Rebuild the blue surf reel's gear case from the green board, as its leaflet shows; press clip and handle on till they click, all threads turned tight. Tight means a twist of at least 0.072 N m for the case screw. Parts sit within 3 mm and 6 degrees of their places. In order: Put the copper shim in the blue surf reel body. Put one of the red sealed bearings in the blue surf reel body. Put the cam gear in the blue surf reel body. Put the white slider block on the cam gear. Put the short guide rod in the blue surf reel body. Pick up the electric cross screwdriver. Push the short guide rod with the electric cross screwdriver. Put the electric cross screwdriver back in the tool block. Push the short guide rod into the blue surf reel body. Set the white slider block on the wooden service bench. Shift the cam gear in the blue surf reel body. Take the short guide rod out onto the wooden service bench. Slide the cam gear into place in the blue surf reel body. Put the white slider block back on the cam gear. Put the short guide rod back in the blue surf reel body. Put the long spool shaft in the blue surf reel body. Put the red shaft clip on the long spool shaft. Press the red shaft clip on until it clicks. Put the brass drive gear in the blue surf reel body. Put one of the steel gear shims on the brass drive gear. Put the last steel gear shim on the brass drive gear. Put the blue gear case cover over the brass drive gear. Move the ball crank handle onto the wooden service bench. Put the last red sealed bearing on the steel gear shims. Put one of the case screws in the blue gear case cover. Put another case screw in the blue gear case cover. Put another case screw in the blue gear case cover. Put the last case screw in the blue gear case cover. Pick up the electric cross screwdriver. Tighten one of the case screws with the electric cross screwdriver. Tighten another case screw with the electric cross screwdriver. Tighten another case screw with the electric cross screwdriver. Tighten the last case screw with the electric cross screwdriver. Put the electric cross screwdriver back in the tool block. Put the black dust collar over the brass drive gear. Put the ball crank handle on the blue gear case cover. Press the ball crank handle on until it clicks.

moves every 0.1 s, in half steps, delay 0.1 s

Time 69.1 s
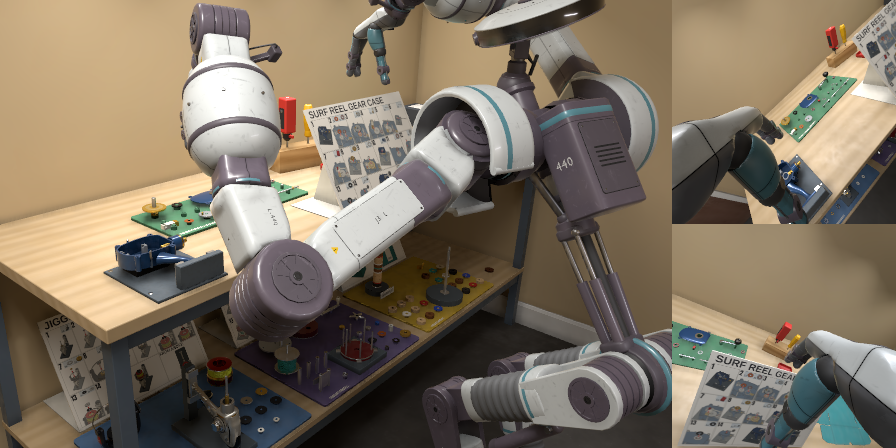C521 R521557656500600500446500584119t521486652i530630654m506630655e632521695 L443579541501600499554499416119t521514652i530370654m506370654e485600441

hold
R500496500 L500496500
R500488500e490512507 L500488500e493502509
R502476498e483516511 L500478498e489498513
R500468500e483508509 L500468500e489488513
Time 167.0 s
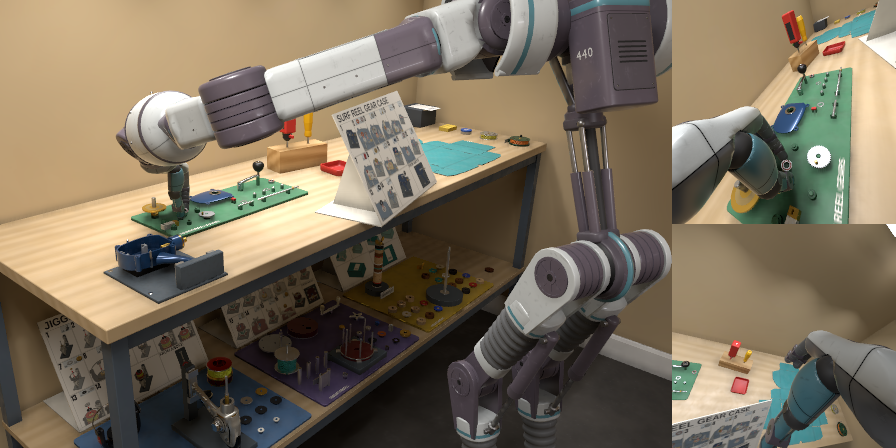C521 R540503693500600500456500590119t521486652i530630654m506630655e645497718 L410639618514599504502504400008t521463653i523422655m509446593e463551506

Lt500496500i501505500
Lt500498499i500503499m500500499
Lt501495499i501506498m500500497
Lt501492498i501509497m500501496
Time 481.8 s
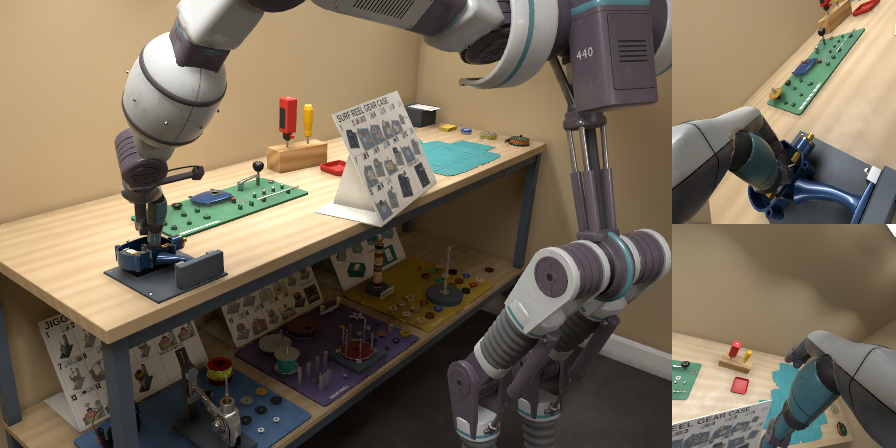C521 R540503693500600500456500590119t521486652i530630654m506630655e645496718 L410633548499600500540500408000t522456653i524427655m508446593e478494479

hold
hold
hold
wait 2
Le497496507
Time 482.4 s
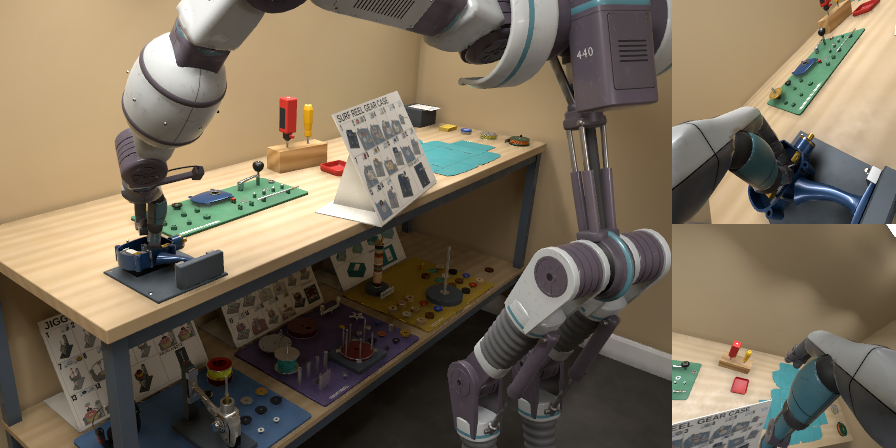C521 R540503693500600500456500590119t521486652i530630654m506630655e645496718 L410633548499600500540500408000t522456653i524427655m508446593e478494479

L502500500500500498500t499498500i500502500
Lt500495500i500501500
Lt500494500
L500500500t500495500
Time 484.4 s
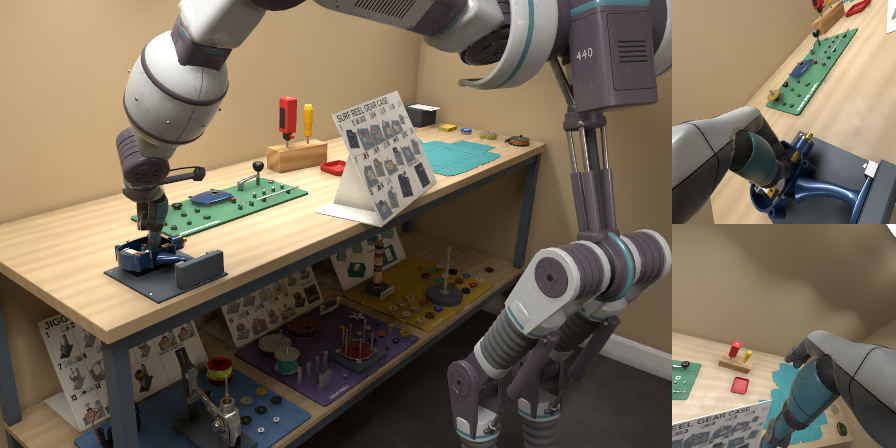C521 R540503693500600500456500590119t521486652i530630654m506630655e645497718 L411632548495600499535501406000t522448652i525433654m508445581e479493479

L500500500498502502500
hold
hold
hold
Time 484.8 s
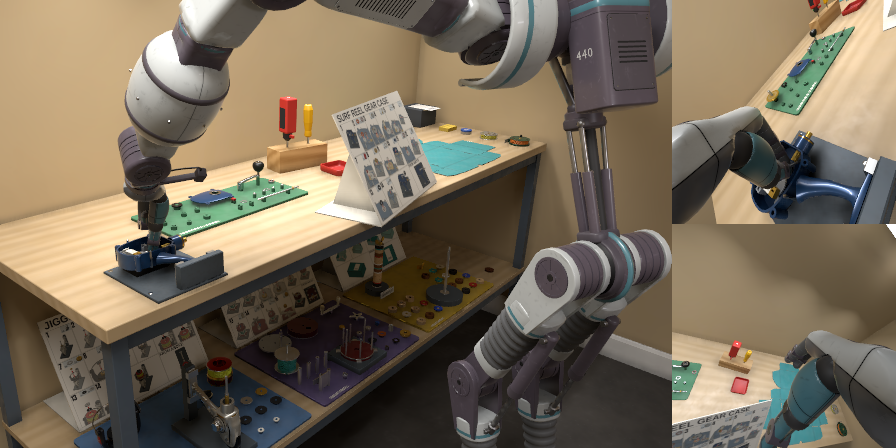C521 R540503693500600500456500590119t521486652i530630654m506630655e645497718 L411632548494600499534501406000t521449652i525433654m508445581e479493479

hold
Lt500499500i500502500
Lm500500502
L500498500m500500503
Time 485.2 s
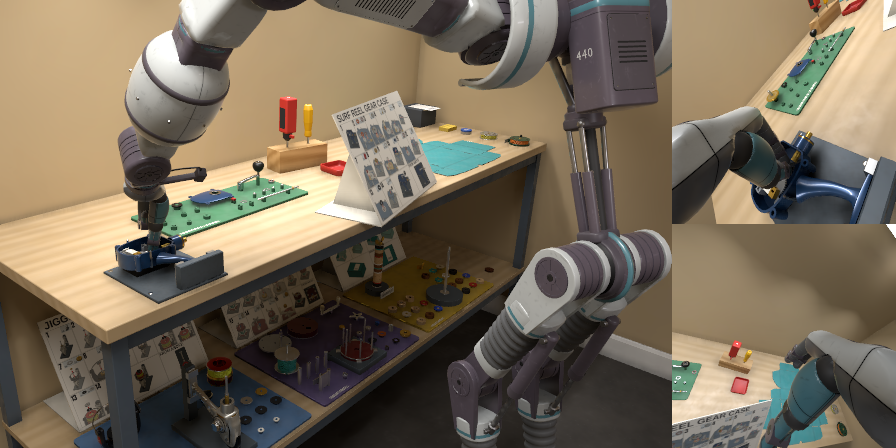C521 R540503693500600500456500590119t521486652i530630654m506630655e645497718 L411632548494600499534501406000t521449653i525432655m508445581e479493479

L500494500
L500490500m500500502
L500484500t501497499
L498478500m500501501
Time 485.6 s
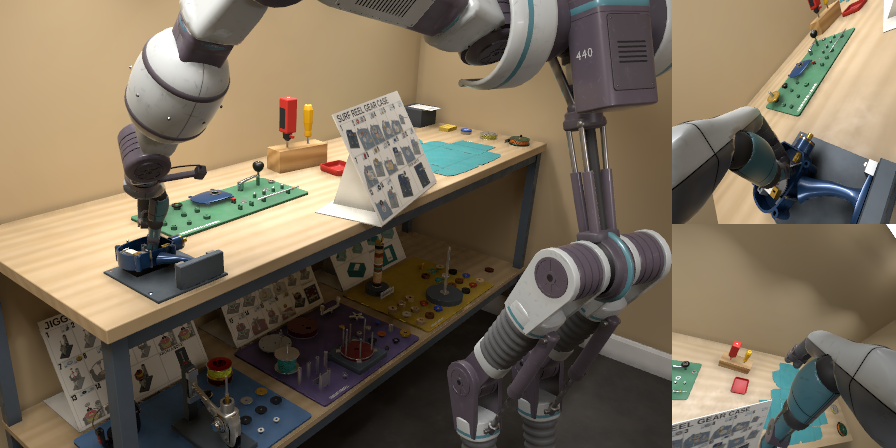C521 R540503693500600500456500590119t521486652i530630654m506630655e645497718 L411631548494600499534501406000t521450653i525432655m508445584e480492479

L490470500
L480466502
L476468503
L478478502
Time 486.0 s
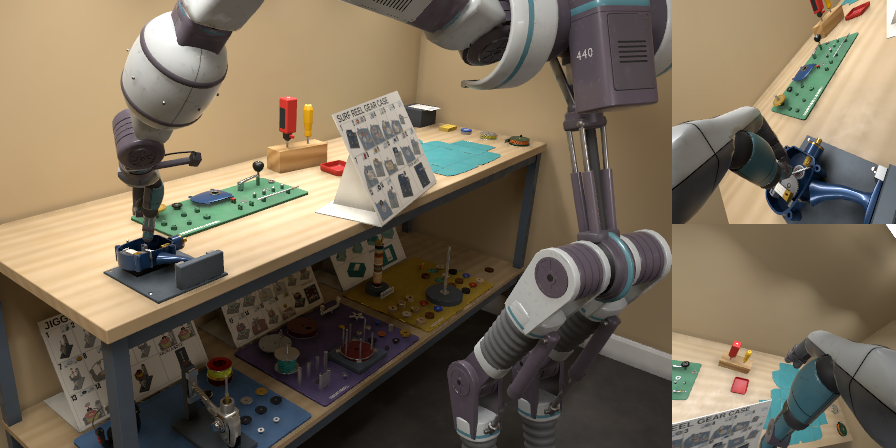C521 R540503693500600500456500590119t521486652i530630654m506630655e645497718 L408624548494600499534501406000t521449653i525432655m508446585e480488479

L486488503
hold
L498498500
Lt501498500
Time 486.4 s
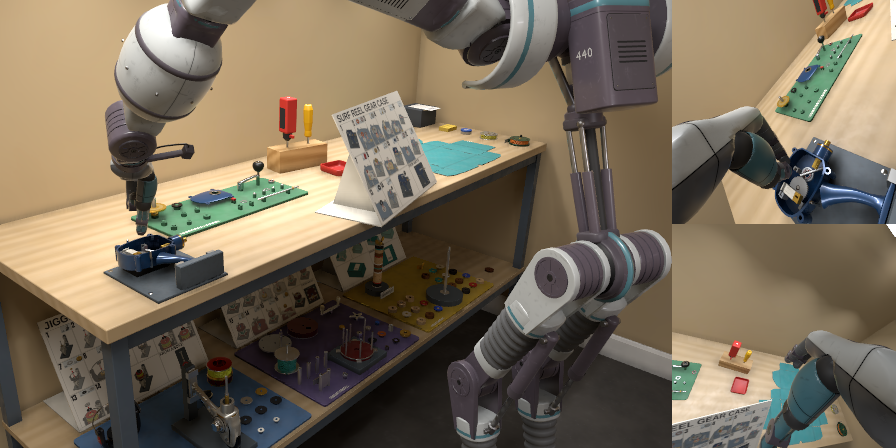C521 R540503693500600500456500590119t521486652i530630654m506630655e645497718 L405622548494600499534501406000t521449653i525432655m508446585e480486481

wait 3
L506506497504502489500m500500501
L509510496510502478500t500501499i500500499m500500503
L509512496511502471500t500504500i500498500m500500506
L509514496511502471500t500506500i500496500m500500507
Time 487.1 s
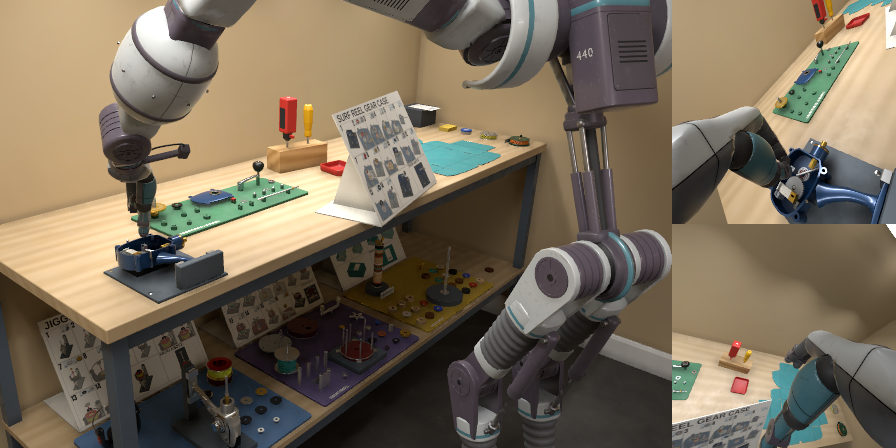C521 R540503693500600500456500590119t521486652i530630654m506630655e645497718 L407623548502600502534501406000t521449653i525432655m508446586e478488481

L512520498507500482500i499497501
L510524498
L506520501e497518496
L504516499500500500500i500501499
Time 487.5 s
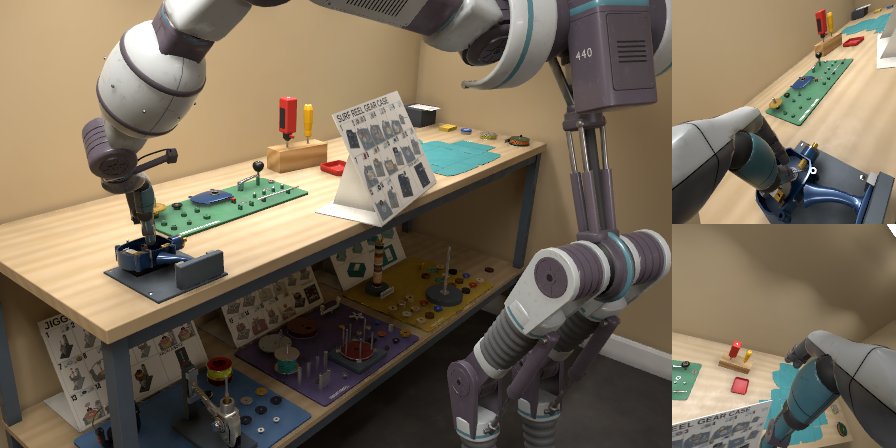C521 R540503693500600500456500590119t521486652i530630654m506630655e645497718 L409627548515599507533502406000t521455653i524428656m508446593e475493483

L500510500
hold
hold
hold
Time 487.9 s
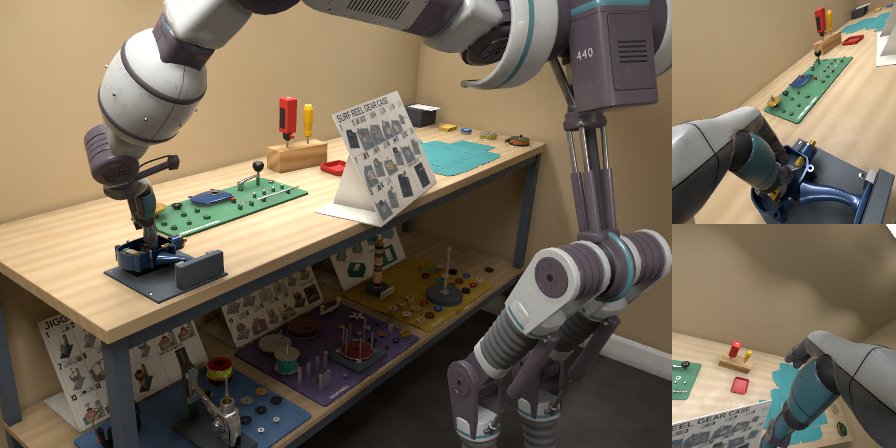C521 R540503693500600500456500590119t521486652i530630654m506630655e645497718 L410629548515599507533502406000t521455653i524429655m508446593e475495483

hold
hold
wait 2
L500510498502502500500
L500518498506502501500
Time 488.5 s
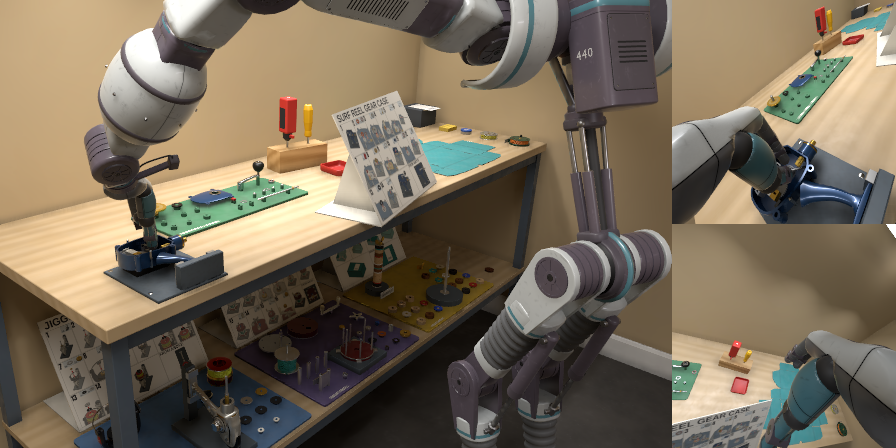C521 R540503693500600500456500590119t521486652i530630654m506630655e645497718 L410629548515599507533502406000t521455653i524429655m508446593e475495483

L500518500
L500514502
L500508500
L500504500
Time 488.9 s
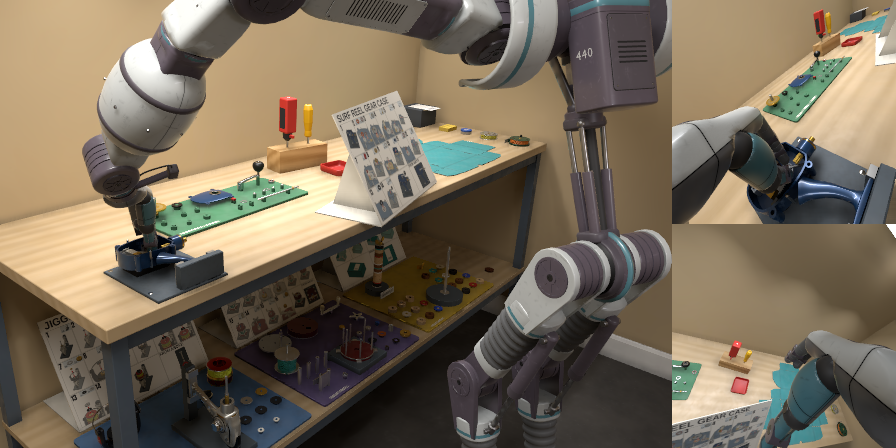C521 R540503693500600500456500590119t521486652i530630654m506630655e645497718 L410632548515598510532504406000t521455653i524429655m508446593e474498483

L500502500
L500504500
hold
Lt500500501
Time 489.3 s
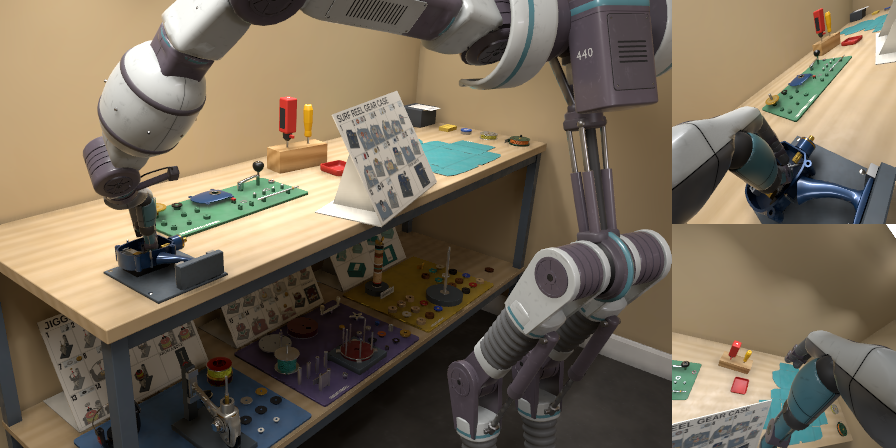C521 R540503693500600500456500590119t521486652i530630654m506630655e645497718 L410633548515598510533504406000t521455653i524429655m508446593e474499483

hold
Li500499501
hold
hold
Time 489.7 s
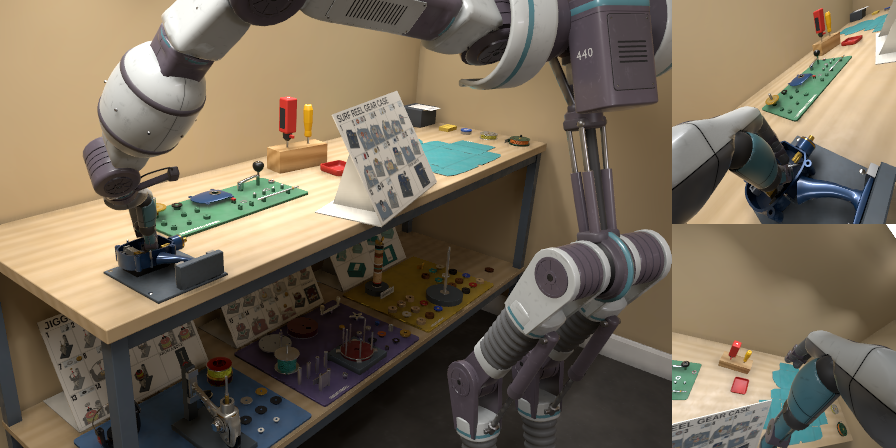C521 R540503693500600500456500590119t521486652i530630654m506630655e645497718 L410633548515598510533504406000t522455654i524429655m508446593e474499483

hold
Lt500497500i500502500
Lt500493500i501505500
Lt500497499i500502499
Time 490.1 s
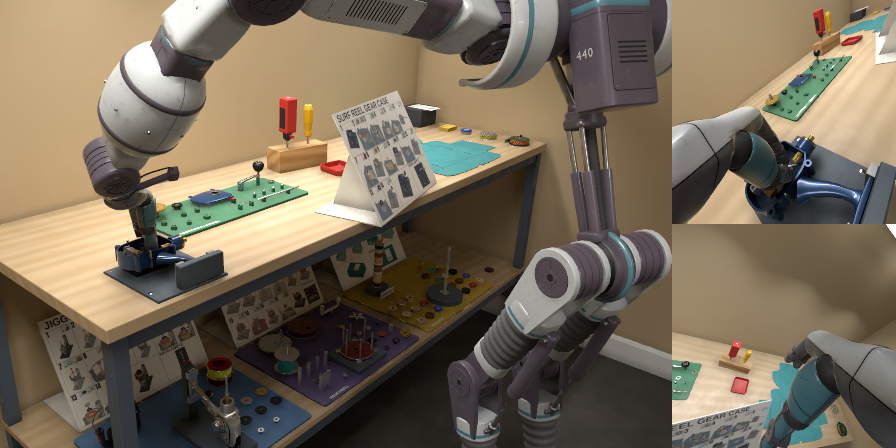C521 R540503693500600500456500590119t521486652i530630654m506630655e645497718 L410633548515598510533504406000t522454654i524430655m508446593e474499483

Lt500493498i501507498m500500498
Lt500493497i501507497m500501496
Lt500494498i501506498
Li501506498m500500496
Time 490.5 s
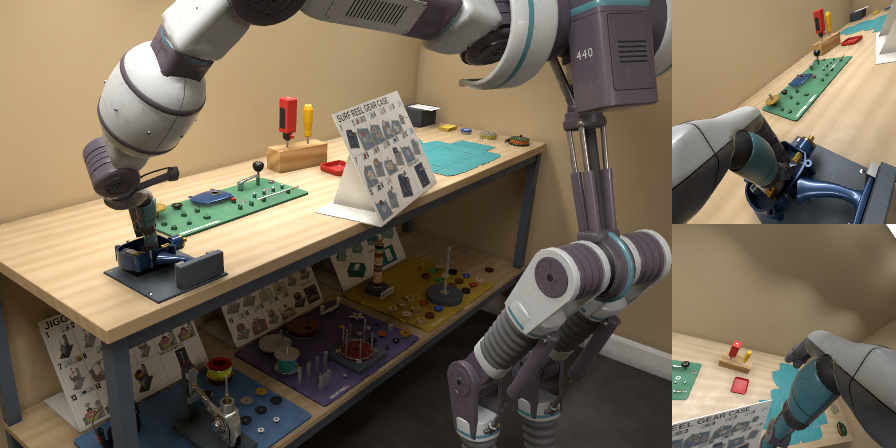C521 R540503693500600500456500590119t521486652i530630654m506630655e645497718 L410633548515598510533504406000t522450653i525432655m508446591e474499483

Lm500500496
Lt500497499i501504499m500500496
L500500500500502500500m500499497
L500500500500504502500
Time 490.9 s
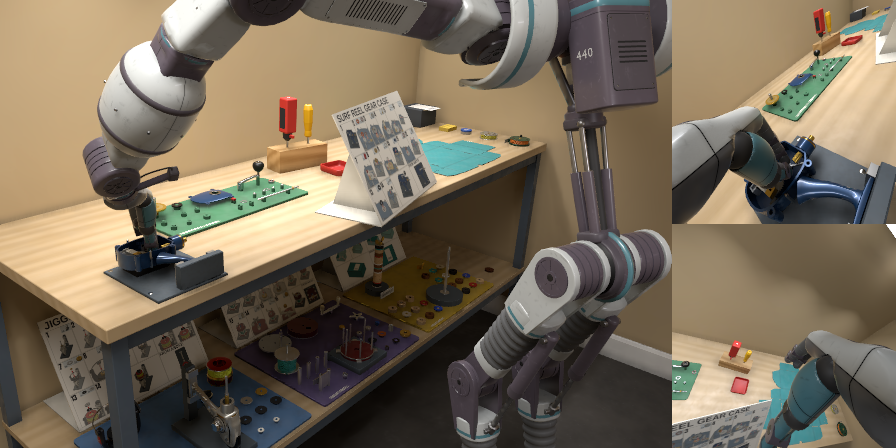C521 R540503693500600500456500590119t521486652i530630654m506630655e645497718 L410633548515598510533504406000t522450653i525432655m508446586e474499483

L500500500499506504500i500504499m500499500
L502498498497506507500
L502496498500506508500
L500496498499504506500
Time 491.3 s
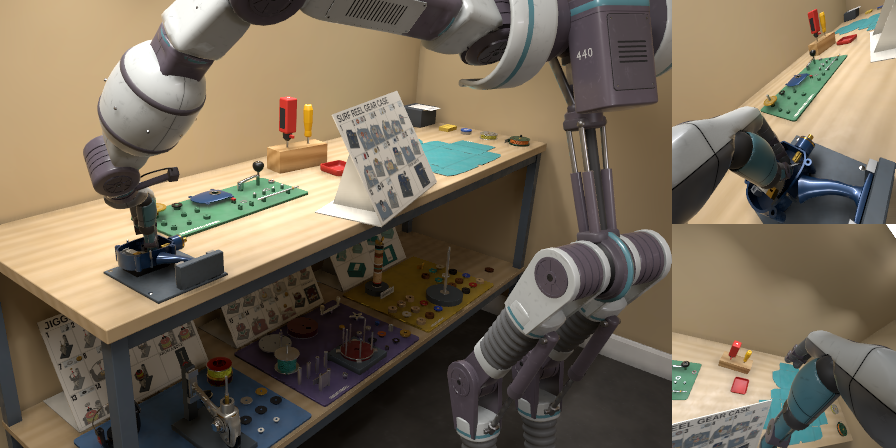C521 R540503693500600500456500590119t521486652i530630654m506630655e645497718 L410633548512599508528505404000t522449653i525433655m508445585e475498482

hold
hold
Lt500498500
Li501505499
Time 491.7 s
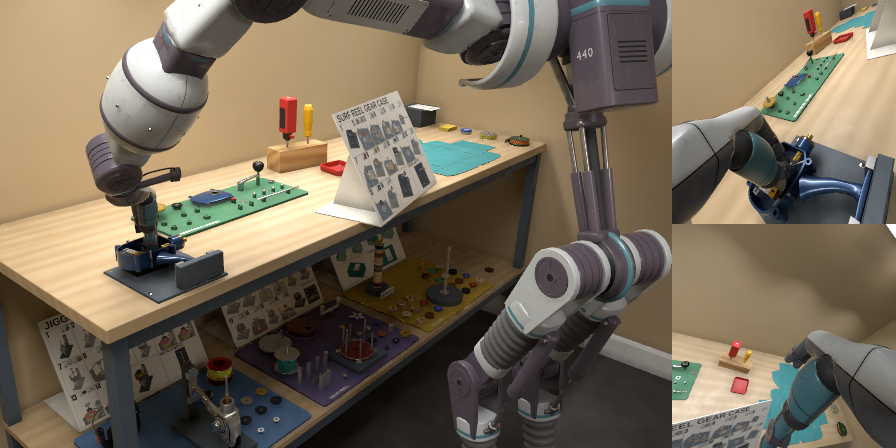C521 R540503693500600500456500590119t521486652i530630654m506630655e645497718 L410632548510599508527505404000t522448652i525433655m508445585e475498482

Lt500497499i501505498m500500499
Li501506498m500500498
Lt500497499i501506498m500500497
Lt500497499i501507498
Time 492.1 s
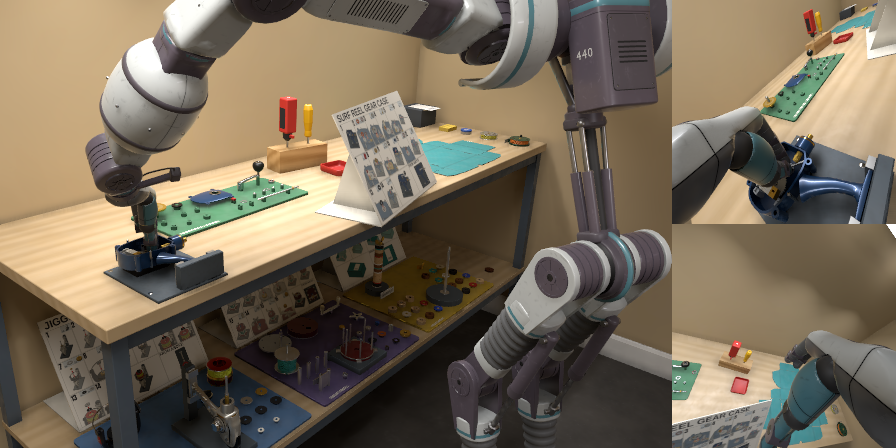C521 R540503693500600500456500590119t521486652i530630654m506630655e645497718 L410632548510599508527505404000t522446652i525433655m508445584e475498482

Lt500496499i501508498m500499498
L502500498499502504500m500499498
L501498496500504508500m500499498
L501496496500504510500t500497499i501506498
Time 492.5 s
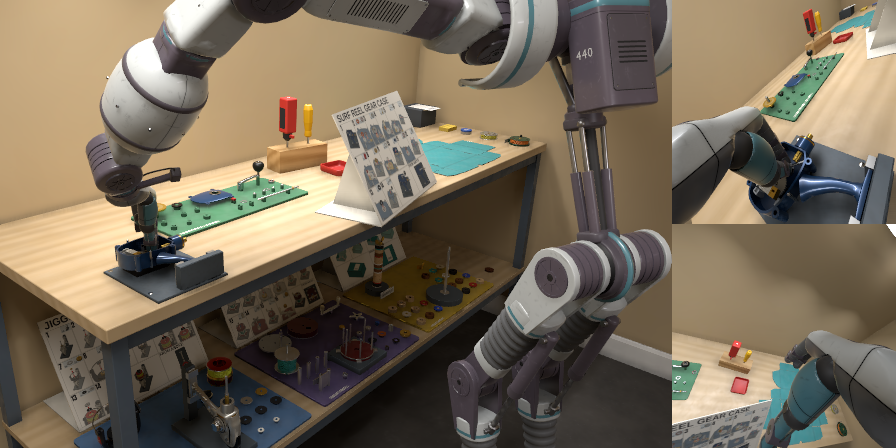C521 R540503693500600500456500590119t521486652i530630654m506630655e645497718 L410632548509599508526505404000t522446652i525433655m508444581e475498482

L501496496500504510500m500501501
Li501507497
Lt501496499i501508497m501500500
Lm500499498
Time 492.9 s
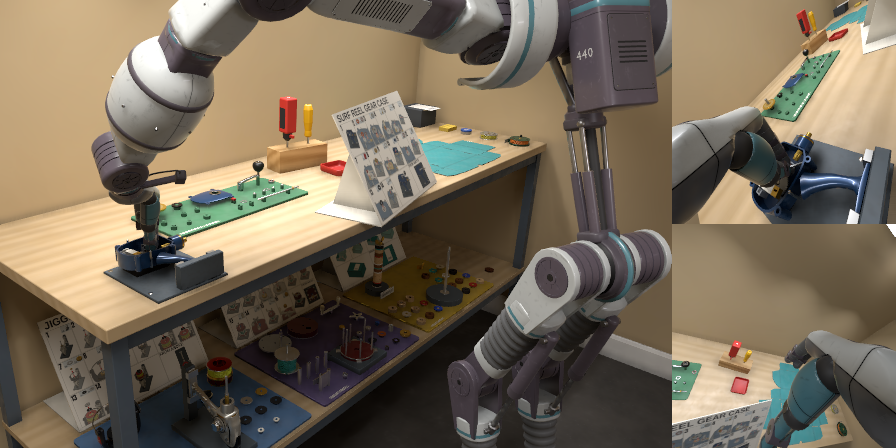C521 R540503693500600500456500590119t521486652i530630654m506630655e645497718 L410631547503600508523507403000t521447652i525433655m508445581e477497480

hold
hold
L500498498
L498490498t501498499i501506498
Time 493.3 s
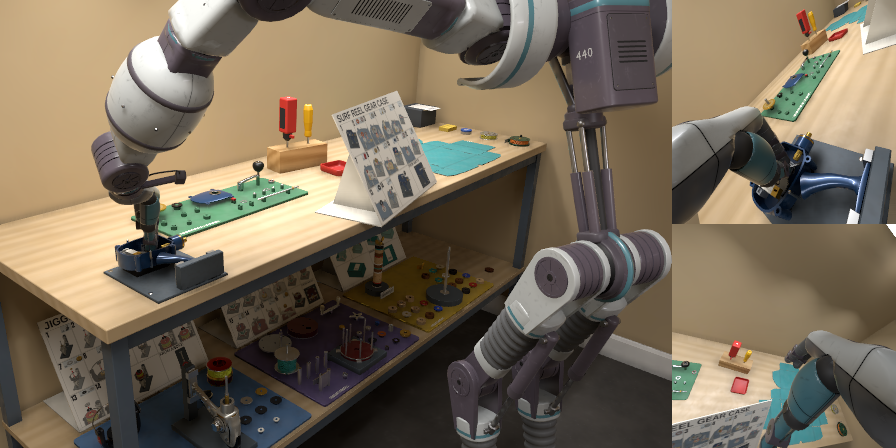C521 R540503693500600500456500590119t521486652i530630654m506630655e645497718 L410631547503600508523507403000t520448653i525432655m509444579e477497480

L494480501498498500500t501499500i501504499m500501502
L485470507491490504500m500501504
L476464513485484505500t501499499m500501504
L480468512490488502500m500500504
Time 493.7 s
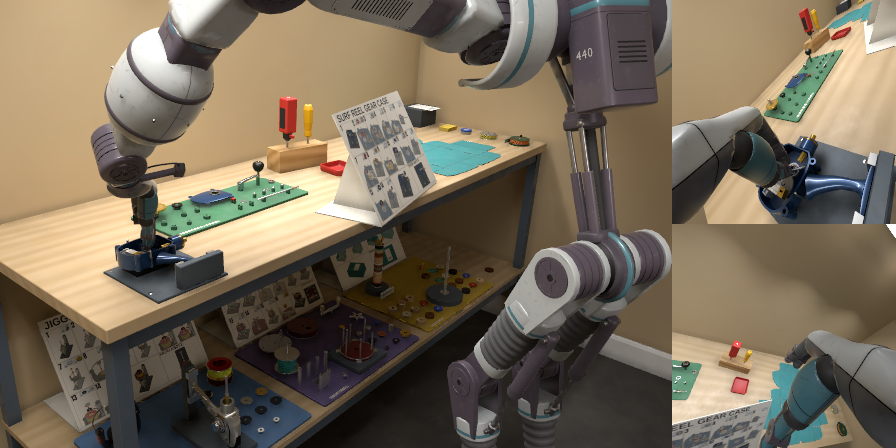C521 R540503692500600500456500590119t521486652i530630654m506630655e645497718 L407627547501600503528503404000t520449653i525432655m509445582e477490482

L487480507496494501500m500500502
L494490501m500500502
L498496498
hold
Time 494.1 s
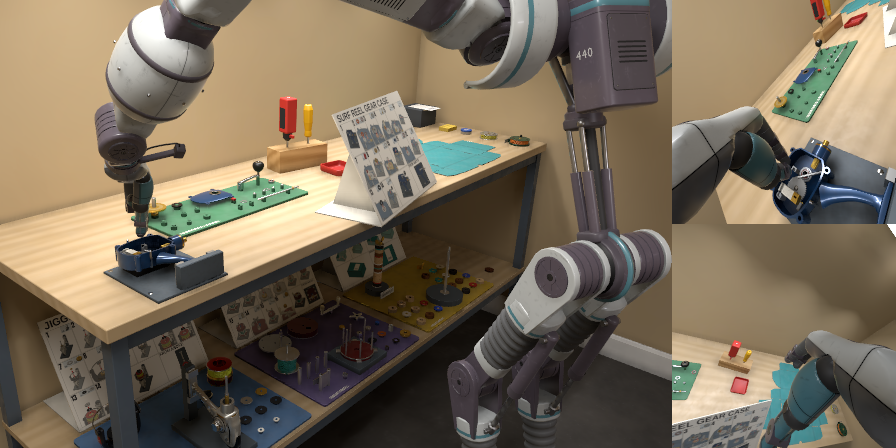C521 R540503693500600500456500590119t521486652i530630654m506630655e645497718 L405623549500600500532500405000t521449652i525433655m509445585e477487483

hold
hold
hold
hold
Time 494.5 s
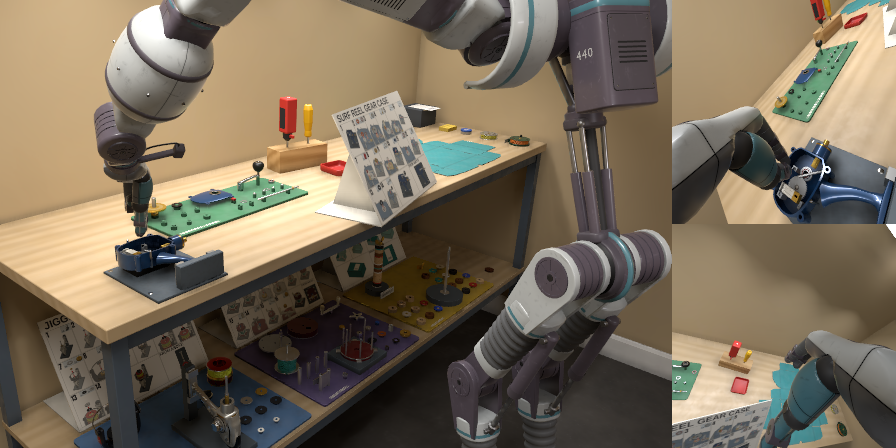C521 R540503693500600500456500590119t521486652i530630654m506630655e645497718 L405623548500600500532500405000t521449652i525433655m508445585e477487483

L504500499502496502500i501503499
L508498498502490502500
L509494496504484501500
L509494496505480503500
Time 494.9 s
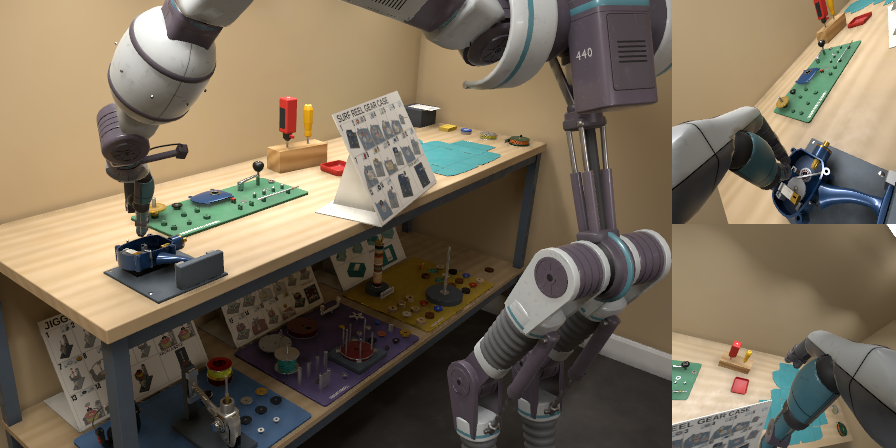C521 R540503693500600500456500590119t521486652i530630654m506630655e645497718 L406622548500600501535501406000t521449652i526433655m508445585e478487482

L510494498507478503500
L509494496507476503500
L507494495507474503500
L507494497505474505500t501499499
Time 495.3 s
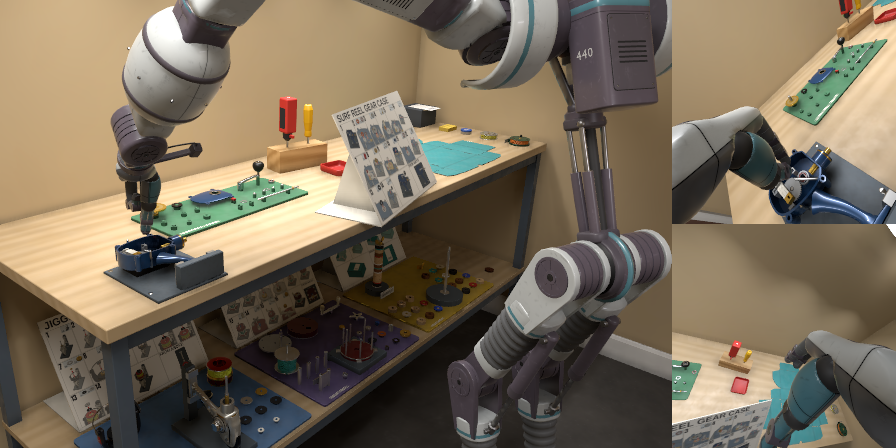C521 R540503693500600500456500590119t521486652i530630654m506630655e645497718 L408621548497600505552506415000t521449652i526433655m508445585e484486476

L506494499505474505500i500502499
L504494497505474505500
L505496495507474505500
L506496497505474505500t500498500
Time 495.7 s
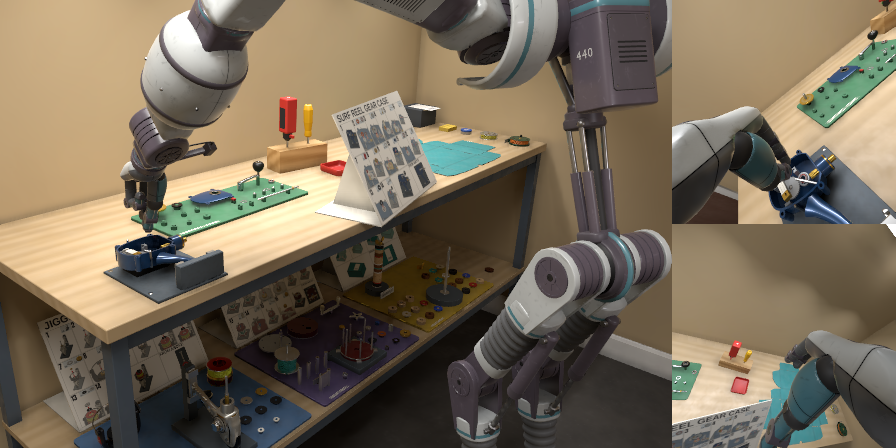C521 R540503693500600500456500590119t521486652i530630654m506630655e645497718 L408620547493599508566510426000t521450652i526433655m508445585e488488471

L504494497505472507500
L504494497505472507500
L504496497505474507500e523526473
L502496498503474507500
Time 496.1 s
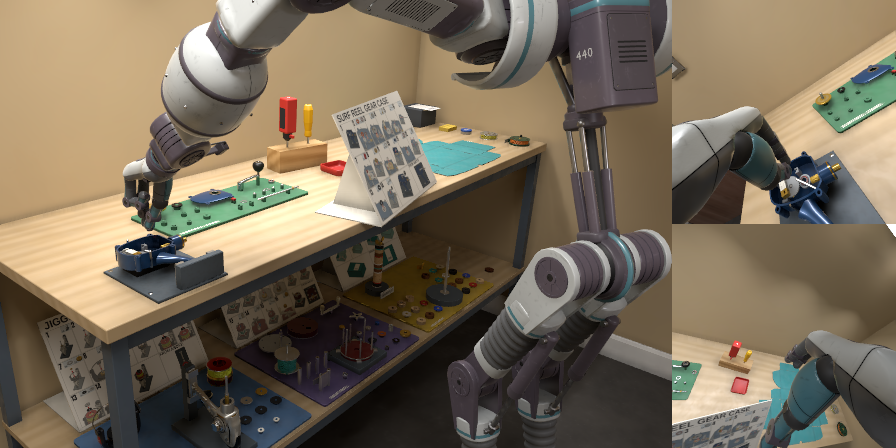C521 R540503693500600500456500590119t521486652i530630654m506630655e645497718 L409619547487599510579516441000t521449652i526433655m508445585e495494463

L500494498503472507500e520530478
L502496498503472506500
L502496498503472507500
L500496498502472508500t501499500
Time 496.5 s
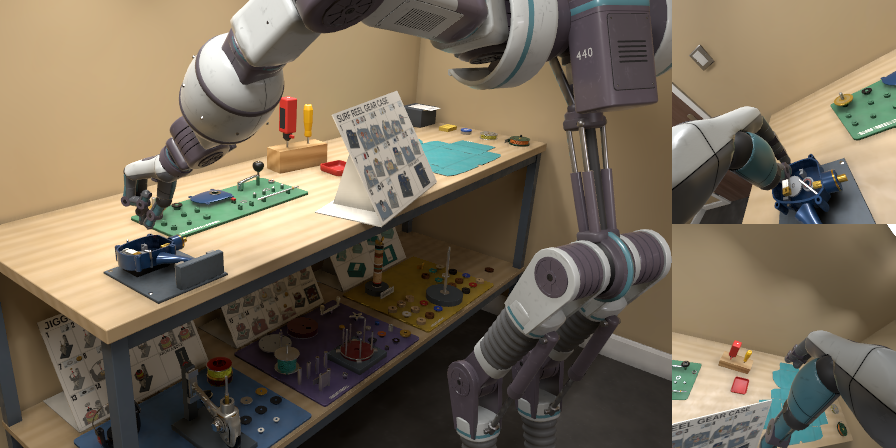C521 R540503693500600500456500590119t521486652i530630654m506630655e645497718 L409617546480598510589522459000t521449652i526433655m508445585e499499459

L500496500502472508500
L498498500502474508500
L498498500502474508500
L496498501499474506500i500503499
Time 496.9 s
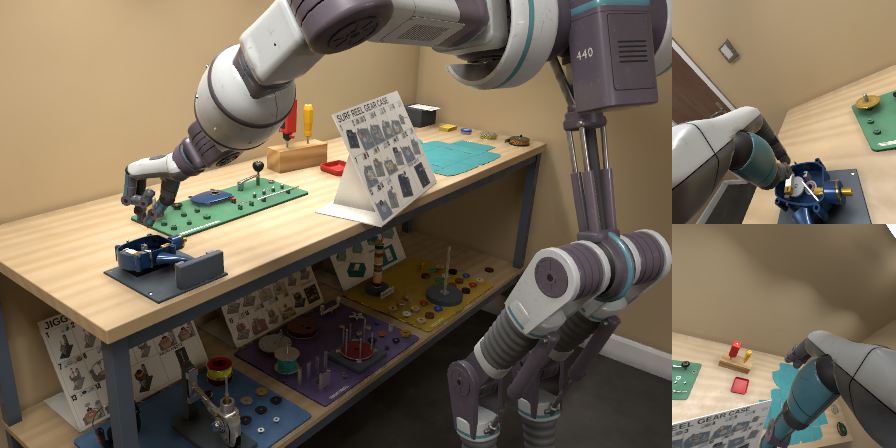C521 R540503693500600500456500590119t521486652i530630654m506630655e645497718 L409616546473596507594528479000t521449652i526433655m508445585e500506457

L496498501499474506500
L496500499499474506500
L494502501499476506500
L492502502499478506500
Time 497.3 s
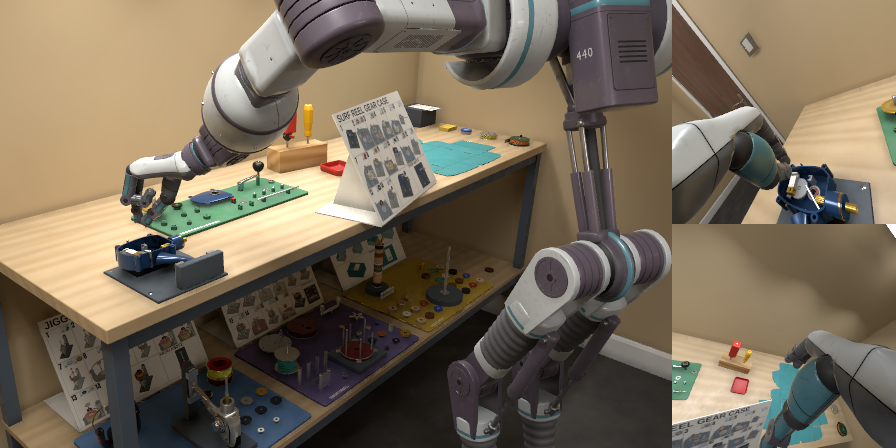C521 R540503693500600500456500590119t521486652i530630654m506630655e645497718 L408616545468595502595532497000t521449652i525433655m508445585e498510458

L492502502499478506500
L493502503497480507500
L493502503497486505500
L494502503498492502500
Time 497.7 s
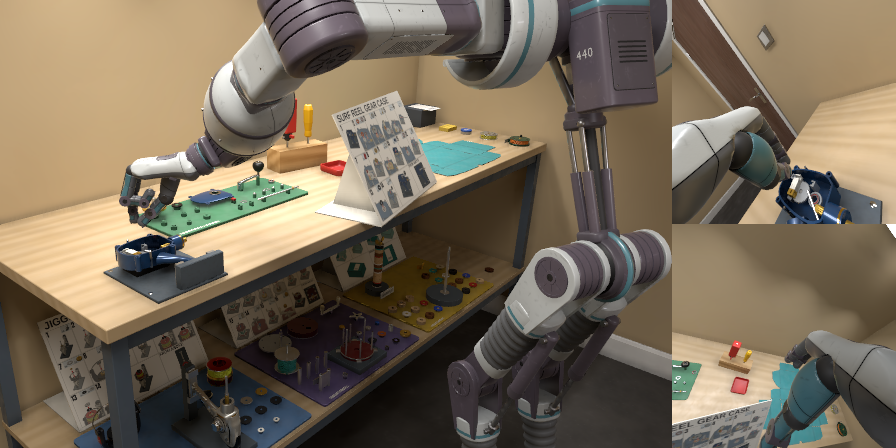C521 R540503693500600500456500590119t521486652i530630654m506630655e645497718 L406616545464593496592537512000t521450652i525433655m508445585e493514462

hold
hold
L500500500
hold
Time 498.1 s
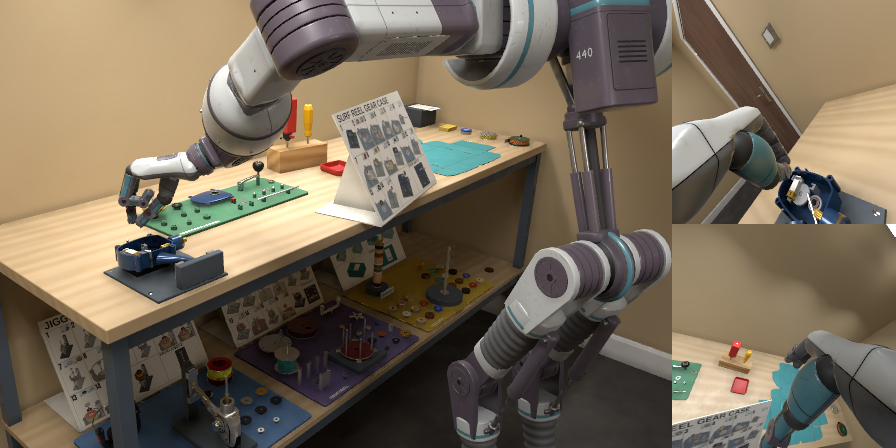C521 R540503693500600500456500590119t521486652i530630654m506630655e645497718 L405616545463593494591538515000t521450652i525433655m508445585e491515463

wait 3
Lt503501500i500497501m500501501
Lt529487495i498466504m500504518
Lt552469482i499427493m497474558
Lt556451464i506403469m497410565
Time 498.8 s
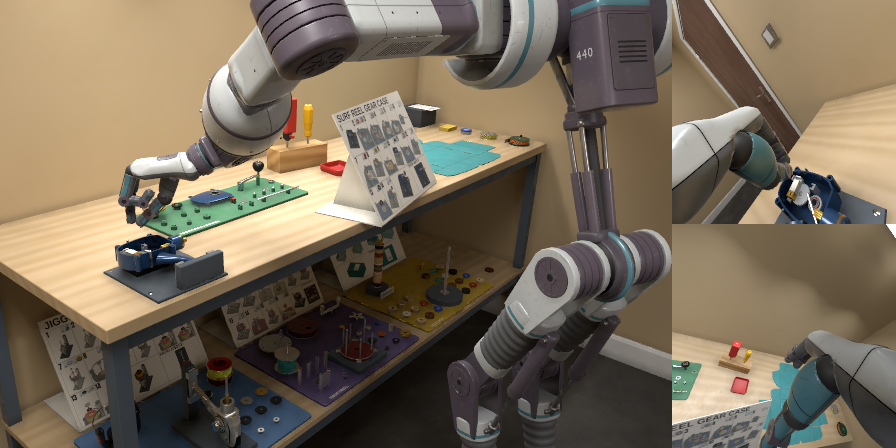C521 R540503693500600500456500590119t521486652i530630654m506630655e645497718 L405616545463593494591538515000t528448652i525425657m509447589e491515463

Lt532443451i511423460m498371526
Lt501448453i512454467m501394489
Lt490468470i509485486
Lt494487486i503501501m500489491
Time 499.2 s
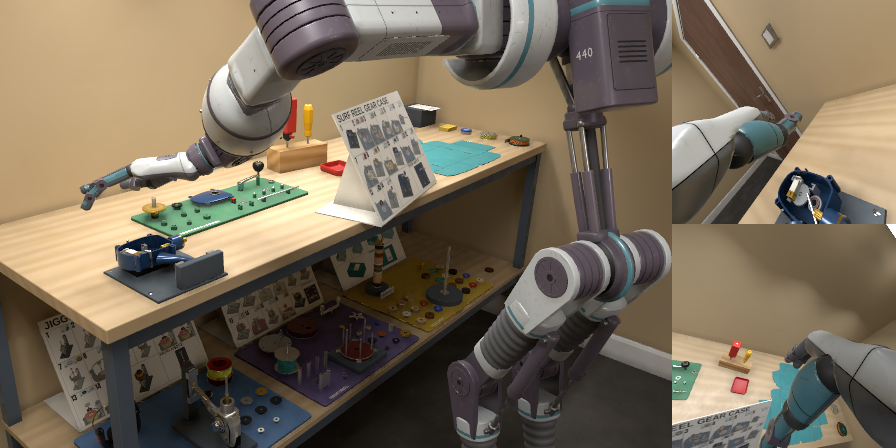C521 R540503693500600500456500590119t521486652i530630654m506630655e645497718 L405616545463593494591538515038t584387604i533327625m506330642e491515463

Lt499505504i494530525m499523514
Lt496525515i488568536m499582519
Lt482543517i490597526m501618480
Lt466555506i496582509m503598449
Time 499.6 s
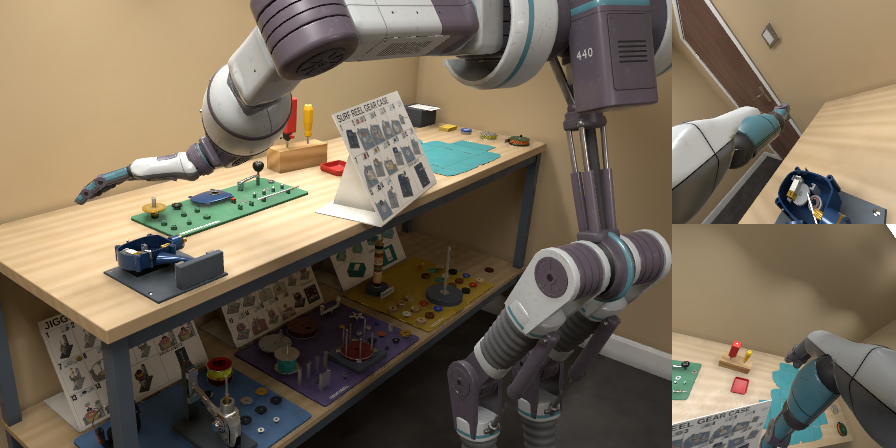C521 R540503693500600500456500590119t521486652i530630654m506630655e645497718 L405616545463593494591538515010t574381599i530354646m505348650e491515463

Lt464547495i500545498m502548446
Lt474532494i500513497
Lt485517496i500504498m501503491
Lt492504495i500501499m500500494
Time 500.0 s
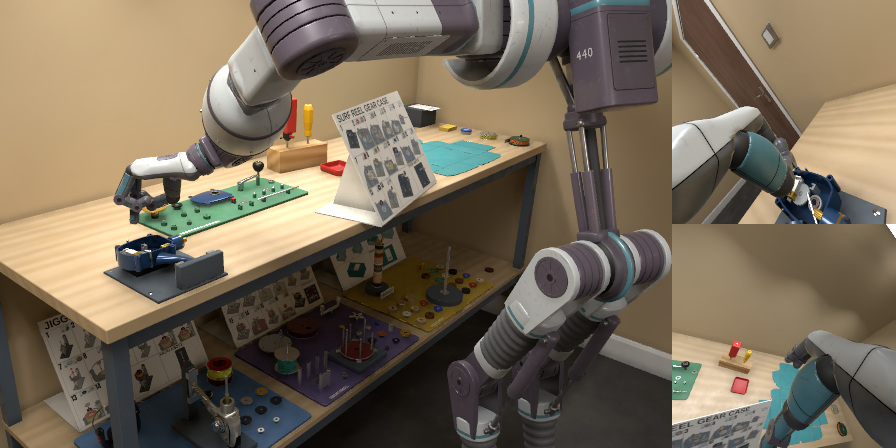C521 R540503693500600500456500590119t521486652i530630654m506630655e645497718 L405616545463593494591538515000t539440606i525435655m508446599e491515463

L500512500t496502496i501506499
L500532500
L500548500e481516516
L498552500i500503499
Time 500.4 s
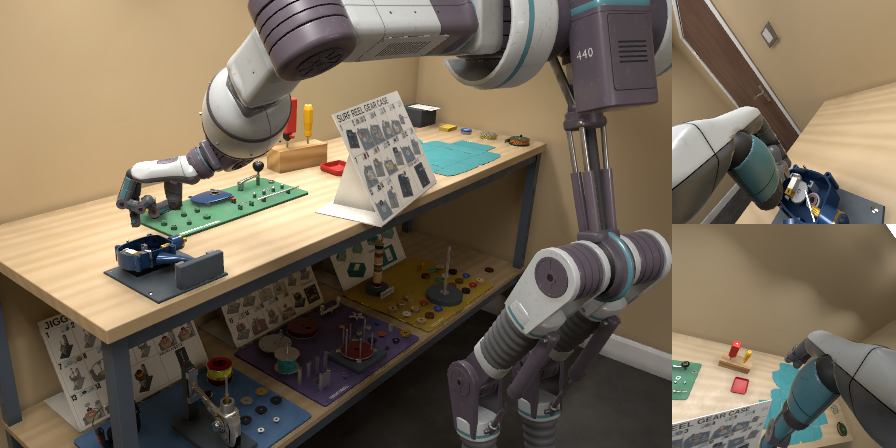C521 R540503693500600500456500590119t521486652i530630654m506630655e645497718 L405619545463593494591538515000t530445600i526440653m508446593e489515465

L498542500i500501500
L500530500
L502514500i500499501
L502506500i500499500
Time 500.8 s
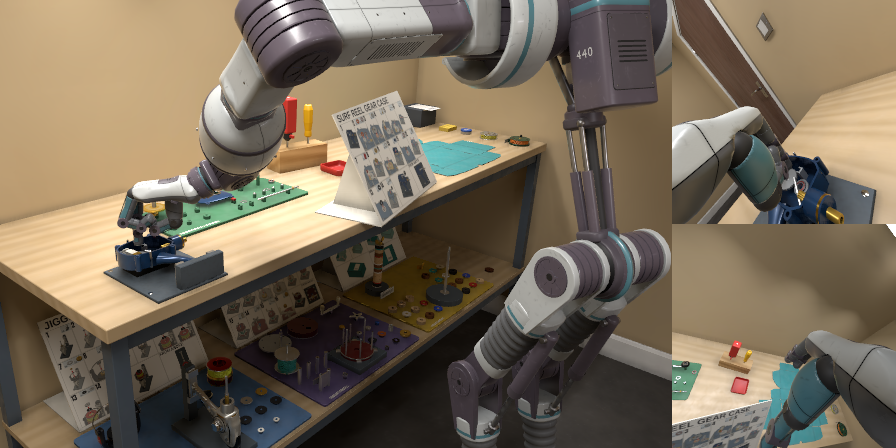C521 R540503693500600500456500590119t521486652i530630654m506630655e645496718 L405629545463593494591538515000t529446600i526441653m508446593e485518468

hold
hold
hold
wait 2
L500500500i500498501
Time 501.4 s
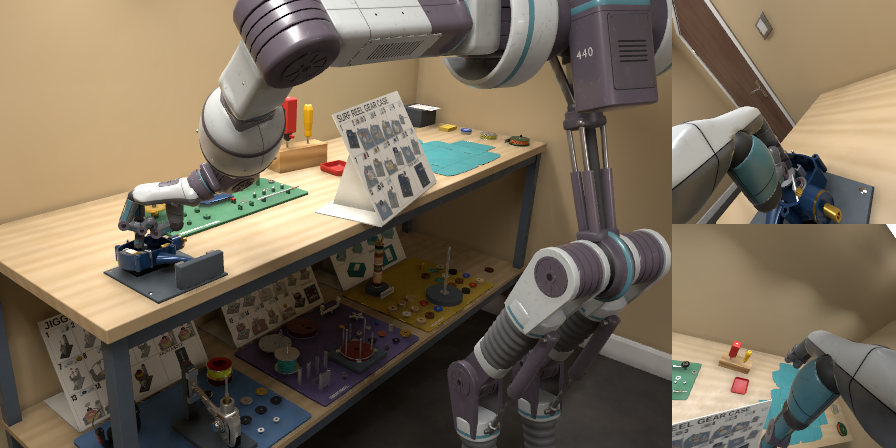C521 R540503693500600500456500590119t521486652i530630654m506630655e645496718 L405629545463593494591538515000t529446600i526441653m508446593e485518469

hold
Li500499500
hold
L500502500
L502506498
L502508498i499498501
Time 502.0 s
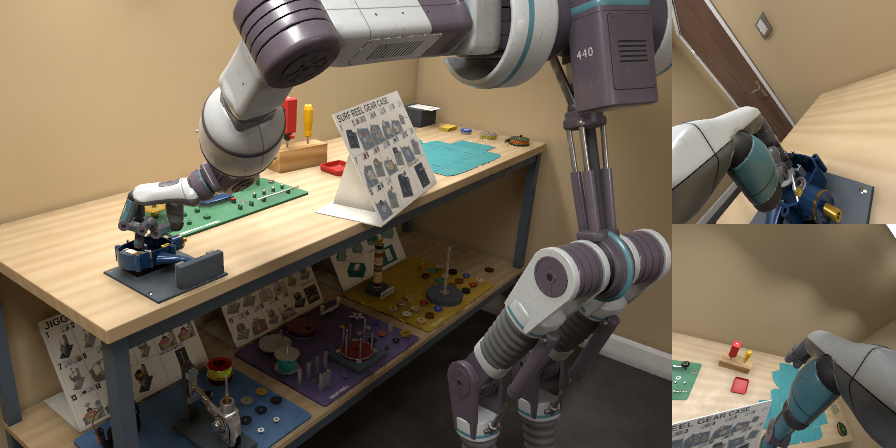C521 R540503693500600500456500590119t521486652i530630654m506630655e645496718 L405630545463593494591538515000t529446600i526441653m508446593e485518469

L502508500
L502506500i500499500
L502504500
L502502502
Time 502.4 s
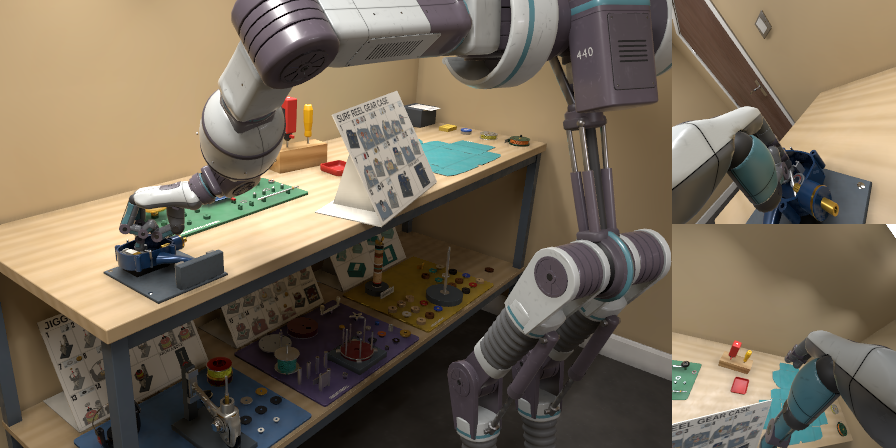C521 R540503693500600500456500590119t521486652i530630654m506630655e645496718 L405631545463593494591538515000t529446600i526440654m508446593e484518469

L504500501
Li499498501
L504500499
L504500501
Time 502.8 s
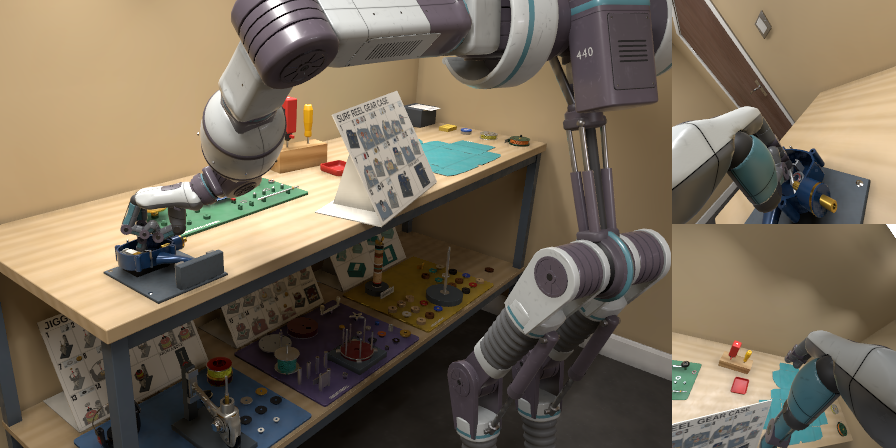C521 R540503693500600500456500590119t521486652i530630654m506630655e645496718 L406631545463593494591538515000t529446600i526441653m508446593e484518469

Li500499500
Li500501500
hold
hold
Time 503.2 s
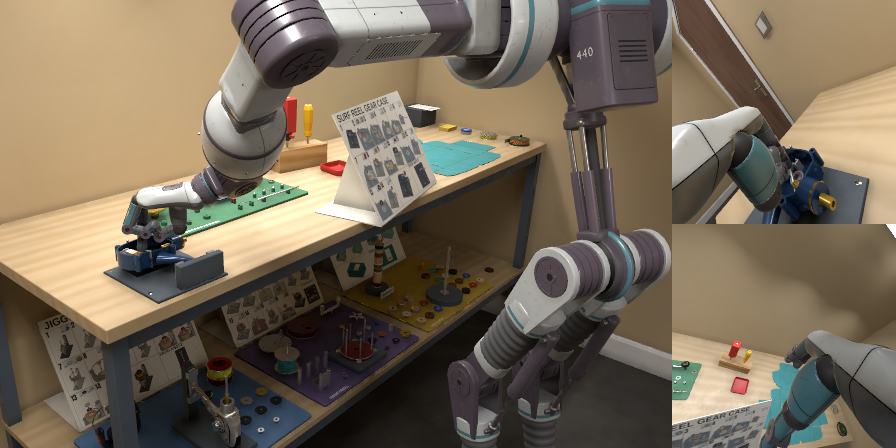C521 R540503693500600500456500590119t521486652i530630654m506630655e645496718 L406631545463593494591538515000t529446600i526440654m508446593e484518469

hold
hold
hold
L502500500500504500500
L502500500500508500500i500502499
